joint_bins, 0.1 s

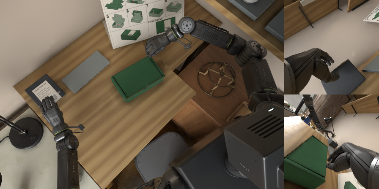R joints 63 45 -64 87 118 -56 -59, 548 -102 125, 5 37 -93, 13 92 37, 4, tips 13 31 105, 18 48 105, 3 48 105, -10 48 102, -24 50 92. L joints 18 63 -43 90 -92 -33 157, 600 382 80, 88 -8 -47, -47 4 -88, 33, tips 13 -16 104, 17 -62 105, 4 -63 105, -10 -63 102, -23 -64 92. Torso joints 798. Base. Camera 217 225 943, 22 -21 -95, -55 -84 6

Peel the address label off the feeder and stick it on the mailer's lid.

128 128 128 128 128 128 128 12 128 128 128 128 128 128 128 128 128 128 128 128 128 128 128 128 128 128 128 128 128 128 76 128 127 128 128 129 128 128 129 128 128 129 128 128 129 128 128 128 128 128
